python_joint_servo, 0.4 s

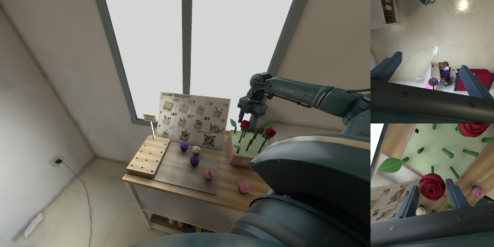R joints 71 95 -74 89 -88 86 86, 344 -589 211, 0 0 -100, -100 4 0, 52. L joints 121 88 -89 133 115 -112 79, 268 337 359, 0 -1 -100, -48 88 -1, 110. Torso joints 414. Base. Head -36 37. Camera 100 -50 596, 65 -46 -60, -58 -81 0
right.servo_j([1.236, 1.650, -1.297, 1.545, -1.539, 1.507, 1.505])
right.gripper.move(0.052)
left.servo_j([2.117, 1.527, -1.555, 2.318, 1.999, -1.952, 1.372])
left.gripper.move(0.110)
torso.move(0.414)
base.move(0.000, 0.000, 0.000)
head.move(-0.621, 0.647)

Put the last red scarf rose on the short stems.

right.servo_j([1.212, 1.651, -1.318, 1.544, -1.535, 1.463, 1.502])
right.gripper.move(0.042)
